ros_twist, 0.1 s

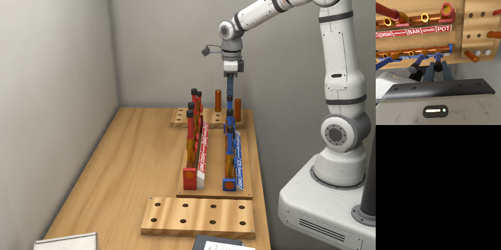R 487 -54 208, 1 0 -100, 54 -84 0, 19. Base. Camera -246 1136 749, 55 -71 -43, -80 -61 -2

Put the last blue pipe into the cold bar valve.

twist: {linear: {x: -0.002, y: 0.000, z: -0.043}, angular: {x: 0.00, y: 0.00, z: 0.00}}
gripper: {position: 0.000}
cmd_vel: {linear: {x: 0.000, y: 0.000}, angular: {z: 0.00}}
